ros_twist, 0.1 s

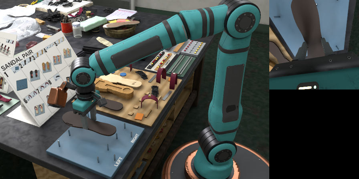R 514 312 102, 0 0 -100, 2 100 0, 45. Camera -10 988 805, 36 -75 -55, -90 -43 -1

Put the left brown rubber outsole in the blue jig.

twist: {linear: {x: -0.062, y: 0.151, z: -0.043}, angular: {x: 0.00, y: 0.00, z: 0.00}}
gripper: {position: 0.039}
